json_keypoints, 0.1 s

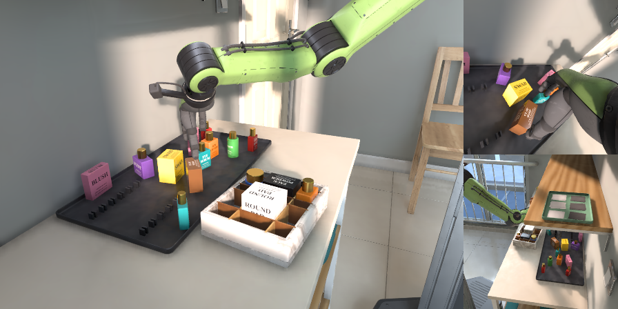R 400 -588 895, -4 -4 -100, -58 -81 5, 82, tips 15 -2 124, 24 95 125, 6 95 125, -10 40 66. Base. Camera 866 -40 1189, -67 -62 -41, -67 74 -1
{"arm": {"points": [405.6, -584.1, 1014.6, 429.7, -546.7, 892.0, 370.7, -630.0, 897.6], "thumb": [14.6, -2.1, 124.4], "index": [24.0, 95.2, 125.3], "middle": [5.9, 95.0, 125.4], "ring": [-9.8, 39.8, 65.6]}, "base": [0.0, 0.0, 0.000]}

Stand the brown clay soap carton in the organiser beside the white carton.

{"arm": {"points": [405.3, -583.8, 1014.4, 429.1, -546.8, 891.7, 370.5, -629.6, 897.5], "thumb": [14.6, -2.0, 124.4], "index": [24.0, 95.4, 125.3], "middle": [5.9, 95.2, 125.4], "ring": [-9.8, 40.5, 65.1]}, "base": [0.1, 0.0, 0.000]}
